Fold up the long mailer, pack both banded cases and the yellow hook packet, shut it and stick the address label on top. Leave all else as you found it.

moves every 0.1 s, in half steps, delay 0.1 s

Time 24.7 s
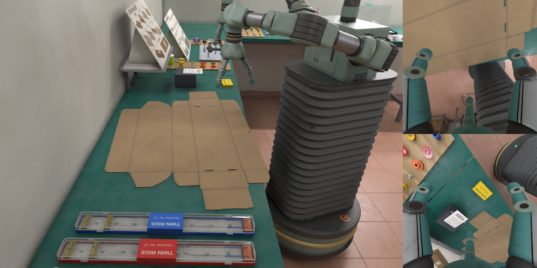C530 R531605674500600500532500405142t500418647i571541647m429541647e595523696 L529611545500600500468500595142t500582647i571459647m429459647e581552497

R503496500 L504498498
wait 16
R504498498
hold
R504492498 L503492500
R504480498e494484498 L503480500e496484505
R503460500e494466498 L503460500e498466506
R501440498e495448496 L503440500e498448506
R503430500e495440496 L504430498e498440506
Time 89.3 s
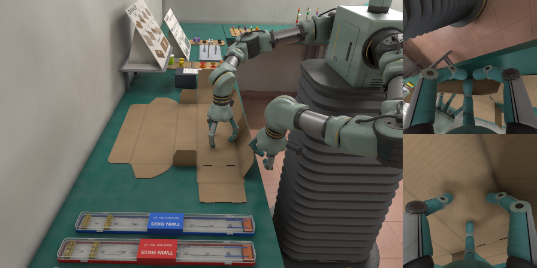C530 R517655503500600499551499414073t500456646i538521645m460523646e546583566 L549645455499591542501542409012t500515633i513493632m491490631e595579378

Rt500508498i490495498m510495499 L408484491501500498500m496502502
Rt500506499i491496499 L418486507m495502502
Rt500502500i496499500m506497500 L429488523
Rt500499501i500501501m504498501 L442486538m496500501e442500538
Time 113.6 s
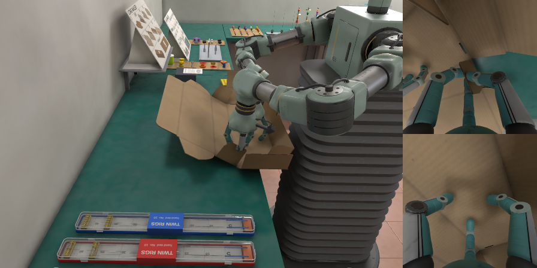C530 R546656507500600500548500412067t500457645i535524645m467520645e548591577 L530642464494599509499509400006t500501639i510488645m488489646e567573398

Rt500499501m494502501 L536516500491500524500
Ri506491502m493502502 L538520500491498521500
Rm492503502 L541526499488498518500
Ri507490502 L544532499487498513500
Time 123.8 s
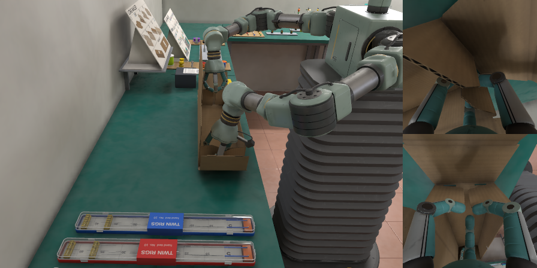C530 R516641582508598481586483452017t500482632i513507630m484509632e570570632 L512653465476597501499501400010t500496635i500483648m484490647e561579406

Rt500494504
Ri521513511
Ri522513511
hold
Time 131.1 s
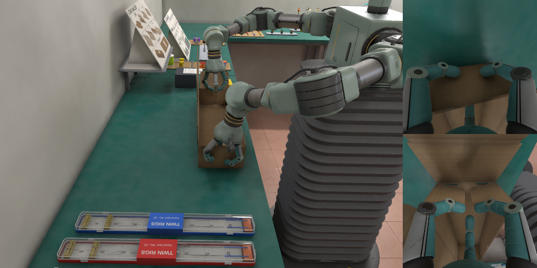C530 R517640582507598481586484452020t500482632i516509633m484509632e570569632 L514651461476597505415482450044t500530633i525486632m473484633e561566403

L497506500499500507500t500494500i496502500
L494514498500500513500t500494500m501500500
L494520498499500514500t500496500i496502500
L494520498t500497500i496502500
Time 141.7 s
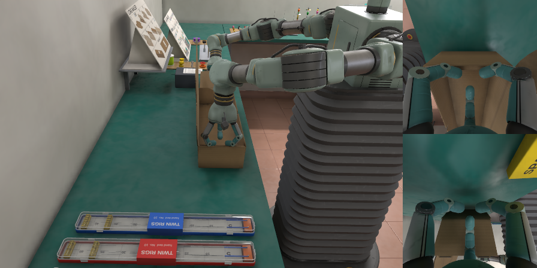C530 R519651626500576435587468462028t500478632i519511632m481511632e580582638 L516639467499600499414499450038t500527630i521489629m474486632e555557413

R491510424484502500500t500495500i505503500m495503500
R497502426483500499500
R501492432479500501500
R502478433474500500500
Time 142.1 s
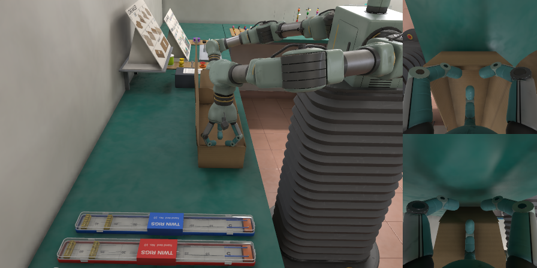C530 R517652616500570429586464465044t500470632i526515632m474515632e580585637 L516639467499600499414499450038t500527630i521489629m474486632e555557413

R502464430472500500500
R501454424474500500500
R500450419480500499500
R500448419490500500500e516482515
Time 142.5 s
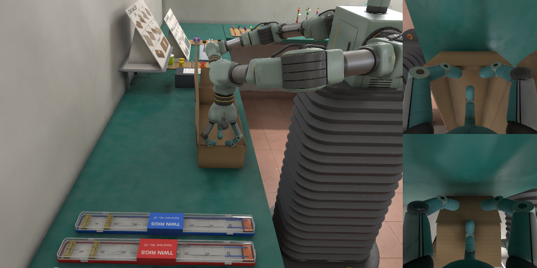C530 R517648606500560420586460470044t500470632i526515632m474515632e581587638 L516639467499600499414499450038t500527630i521489629m474486632e555557413

R501448422500500500500m499500500
R500452429512502501500
R501458434520500501500
R502470443528500500500m499501501
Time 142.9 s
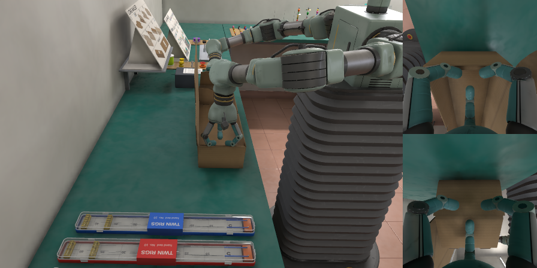C530 R517641594500560420586460470043t500470632i526515632m475514632e584584641 L516639467499600499414499450038t500527630i521489629m474486632e555557413

R503480448534500499500m498501501
R501492460541500499500
R502500468546500500500m498501502
R502508478551500500500
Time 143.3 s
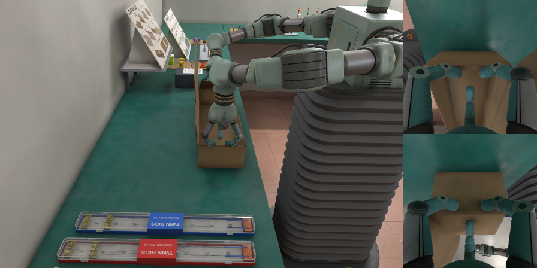C530 R517638588500573432586465463043t500470632i526515632m475514631e584578642 L516639467499600499414499450038t500527630i521489629m474486632e555557413

R501514483554500499500m497502503
R500518487554500499500
R500520490554500499500
R502522491554500499500m497502503
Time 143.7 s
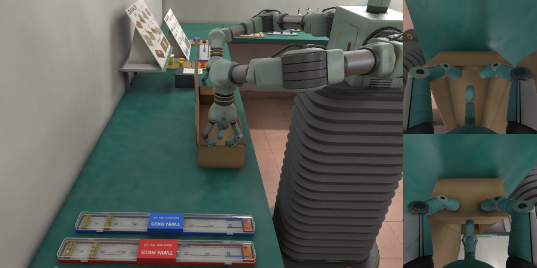C530 R517640586500588453586476455044t500470632i526515632m474515632e581573641 L516639467499600499414499450038t500527630i521489629m474486632e555557413

R501524493557500499500
R501526493557500499500
R501528493554500502500m501500500
R498526499544500512500m502499500
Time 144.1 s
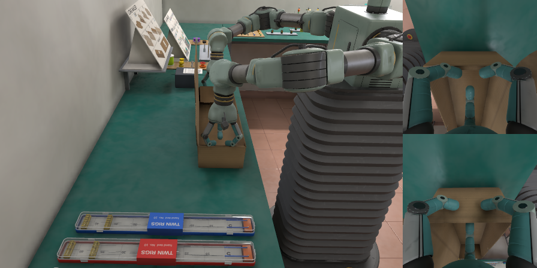C530 R517644586500598479586490450046t500470632i526515632m471517634e575569637 L516639467499600499414499450038t500527630i521489629m474486632e555557413

R496524505532502528500
R493528505517500536500m503499499
R493532505506500541500i497499499m503498499e527524521
R493528502500500533500t500501499i495497498m505497498e524520519
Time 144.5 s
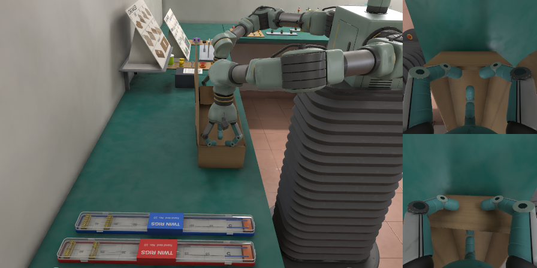C530 R516648587487599496586509449046t500470632i526515632m472517634e572568634 L516639467499600499414499450038t500527630i521489629m474486632e555557413

Re516512512
R498506499t500502499i496498499m504497498
Rt500499501i504502502m499500500
hold
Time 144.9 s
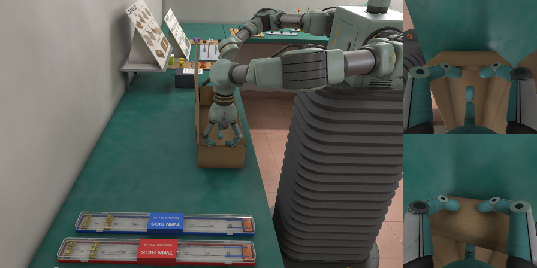C530 R515651587476597495584518449038t500471631i521512631m475515632e575570637 L516639467499600499414499450038t500527630i521489629m474486632e555557413

hold
Rm499499500
Rt500504500i498499500m499500500
R497506500501500506500t500506500i495498500
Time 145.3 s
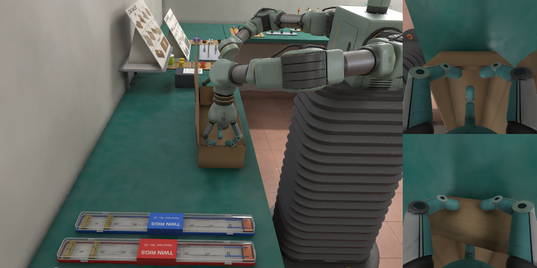C530 R515651587476597495584518449045t500470633i526515633m473516632e576571637 L516639467499600499414499450038t500527630i521489629m474486632e555557413

R493514502502500514500t500506500
R493520502502500514500t500504500i496497500
R496518502t500503500i496497500
R499512502i496497500
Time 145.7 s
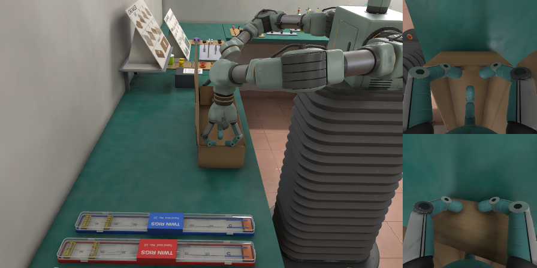C530 R514653587471596495583523449038t500477633i521512633m471516633e576572638 L516639467499600499414499450038t500527630i521489629m474486632e555557413

R500508500t500502500i495498500
Rt500502500i495498500
Rt500502500i495497500
Rt500502500i495497500
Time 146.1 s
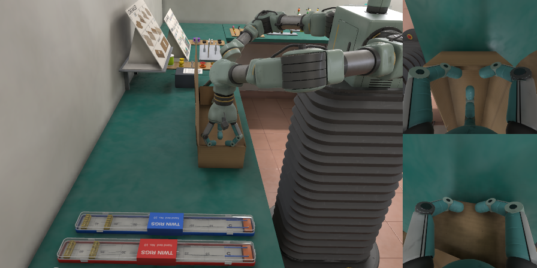C530 R513654588470595495583524449033t500479633i516509633m471516633e577573638 L516639467499600499414499450038t500527630i521489629m474486632e555557413

Rt500503500i495497499
Ri494497499
Rt500503500i494498499
Rt500503500i494498499
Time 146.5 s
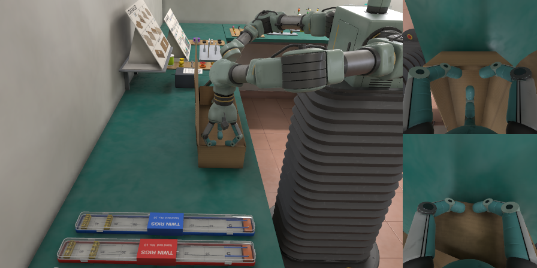C530 R513655588470595495583524449028t500482633i513506634m471516633e577573638 L516639467499600499414499450038t500527630i521489629m474486632e555557413

Rt500503500i493498499
R500496497502500501500t500503500
R501492498504500501500t500498500i493498498
R500496497t500499500
R500504497t500504496i490496492m510495496
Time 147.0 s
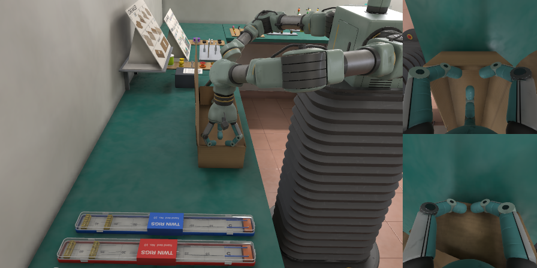C530 R514654588469595496583525449025t500484633i511504635m470517633e577573638 L516639467499600499414499450038t500527630i521489629m474486632e555557413

R500512497t500511493i483492485m518490491
R501516498t500515489i477490477m524487485
R501514496t500512492i481493483m522488487
Rt500511494i483494487
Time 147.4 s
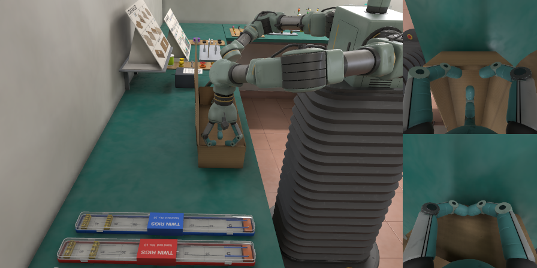C530 R513656589469595497582525449012t500489629i506500629m478512630e576574637 L516639467499600499414499450038t500527630i522489629m474486632e555557413

Ri482493486m516492490
Rt500511494i481493485m515492490
Rt500512493i480492484m515492490
Ri480492483m515492490
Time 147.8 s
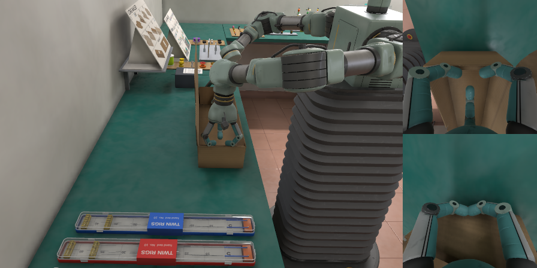C530 R513656589469595498582526449009t500490629i505500630m481510630e576574637 L516639467499600499414499450038t500527630i522489629m474486632e555557413

Rt500512492
Rt500513492i479491482
Rt500512493i480492483m514493492
R502506494t500510495i482493486m511495494
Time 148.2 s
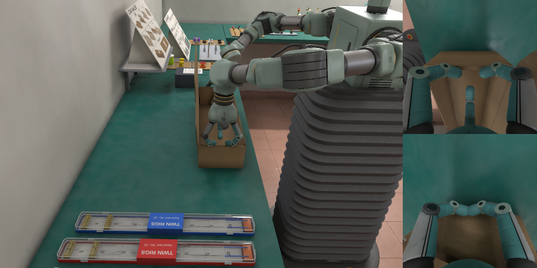C530 R513656589469595498582526449008t500490630i505500630m481510630e576574637 L516639467499600499414499450038t500527630i522489629m474486632e555557413

R502508497503500500500t500508496i484494488m508496496
R502512497t500507496i485494488m507497496
R502518497t500506497i487496492m506497497
R502524497i488496493m505498498
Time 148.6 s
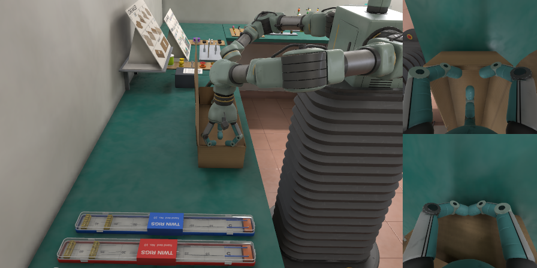C530 R513656589469595499582526449008t500490630i505500631m482510630e576574637 L516639467499600499413499450038t500527630i522489629m474486632e555557413

R504528495
R504532495m505497497
R502536497t500506497i488497493m505498498
R502538497
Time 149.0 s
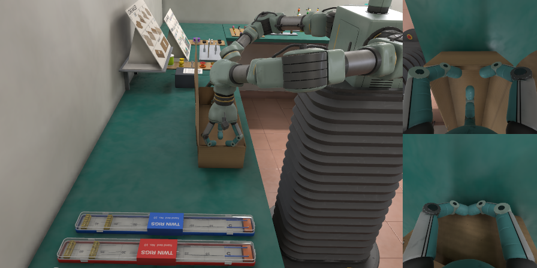C530 R513657589469595499582526449006t500490631i505499631m484509629e576575637 L516639467499600499413499450039t500528630i522488630m474486632e554557413

R504542498m502499499
R504544498
R504544498
R504544498m502500500
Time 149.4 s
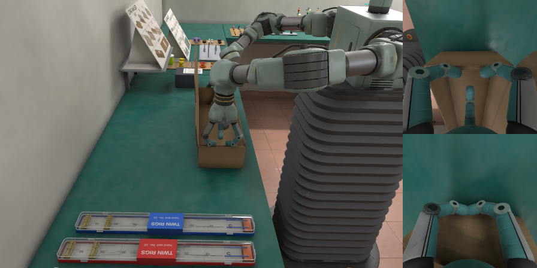C530 R513658589470595500582525448006t500490631i505499632m485508628e575575636 L516639467499600499413499450039t500528630i522488630m474486632e554557414

hold
hold
hold
hold
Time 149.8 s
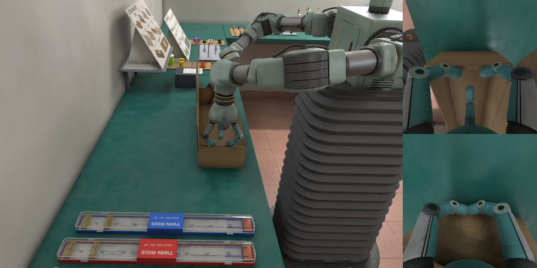C530 R513658588471596500582525448006t500489631i505499632m485508629e574575635 L516639467499600499413499450039t500528630i522488630m474486632e554557414

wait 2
R504528501t500504498i493498496m501500500
R504516501t500501500i499500500m501500500
R504504501t500499500i501501500m499501500
R503496500t500498500i502501500m498501500
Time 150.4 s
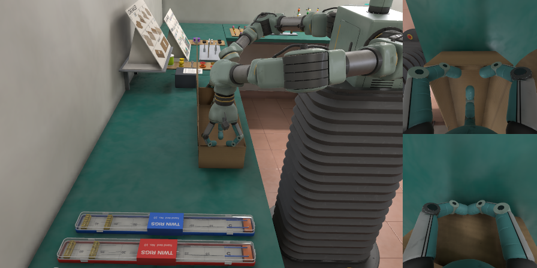C530 R513658588471596500582524449007t500489632i506499632m485508629e574575635 L516639467499600499413499450039t500527630i522488630m474486632e554557414

R503492500t500496499i503502499m496502500
R502490497t500491501i509507499m492505501
Rt500482501i522516499m485509512 L505514497
R504488495499498502500i518514500m488508510
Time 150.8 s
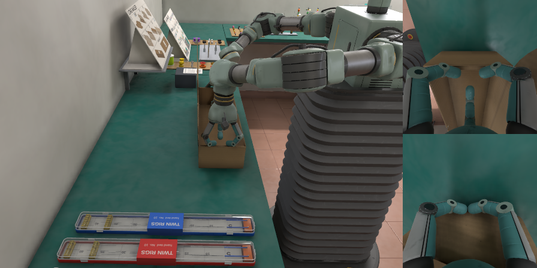C530 R513658588471596499582525449016t500484632i510501632m481510629e575575636 L516639467500600499414499450039t500527630i523487630m474486632e555557413

R504462495499500492500t500491501i511509501m493504504
R507428495499500479500m500500496
R508400493502500468500t500501500m502499494e469430481
R512382492504500462500t500501499m503498496
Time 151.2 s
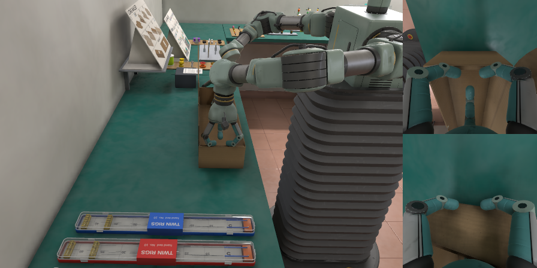C530 R514654588473596499583523449047t500469634i526514633m471517636e575573636 L516639467500600499414499450039t500527630i523487630m474486632e555557413

R514370488504500460500
R514370486501500460500
R511400486501500470500
R506438489499500482500
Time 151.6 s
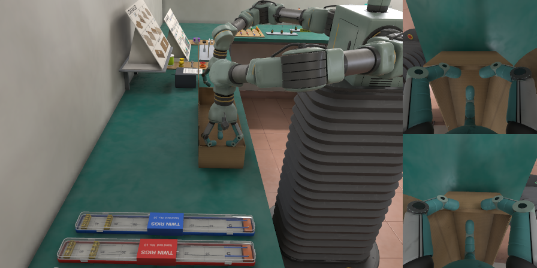C530 R516636587492600501586507449044t500470633i526515633m473515633e570560633 L516639467500600499414499450039t500527630i523487630m474486632e555556413

hold
hold
hold
hold
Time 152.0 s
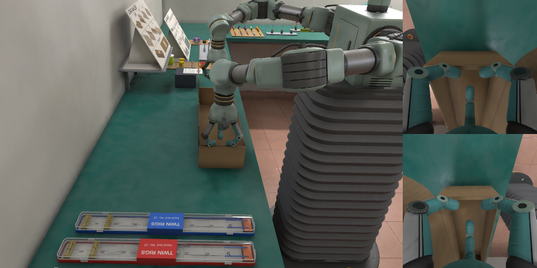C530 R517628586500600500586500449044t500470633i526515633m473515633e569556631 L516639467500600499414499450039t500527630i523487630m474486632e554556413

hold
hold
R500498500
R499500502
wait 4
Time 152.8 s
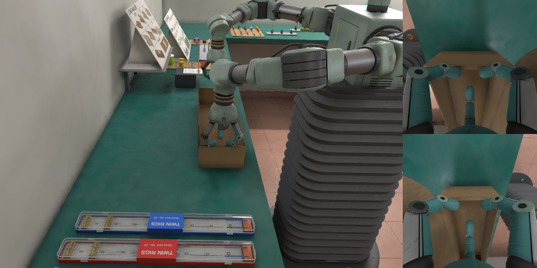C530 R516629586500600500586500449044t500470633i526515633m473515633e569556631 L516639467500600499414499450039t500527630i523487630m474486632e555556413

R506460499t500495505i508505509m492505509 L509468495t500504505i504497505m499499502
R516428502t500487513i510506513m490506513 L520426488t500508511i508495510m495497507
R546418513t500486513i508505510 L545396472t500514515i514492514m492495510
R582436522i506504506m494503506 L572384455t500513511i513492512m491495510
R614460524t500494503 L600398439m492495508
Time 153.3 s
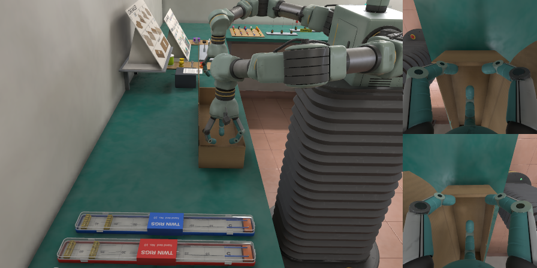C530 R518622587500600500586500449067t500459644i536520644m464521644e571552633 L517632466500600499414500450055t500535640i531482639m470483639e556552411

R627474516t500499500m498501501 L615414428t500505502
R630478501 L623434422500502500500t500502500m497498502
R628476487500502500500 L625450416t500500499
R628474477e549490528 L628462412t500501500
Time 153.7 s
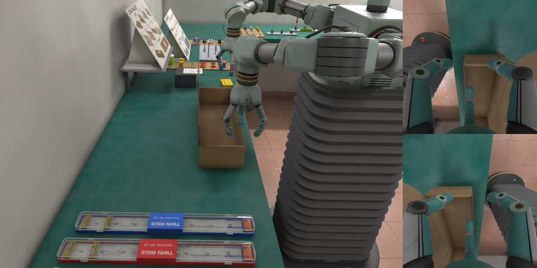C530 R535616590500600500586500449074t500455647i539523647m461522646e582550642 L533618456500600499413499450074t500545647i539477646m461478646e569544397

R624474473 L624468417e615496415
R593480479 L594478439t500501501
R558488488 L559486465
hold
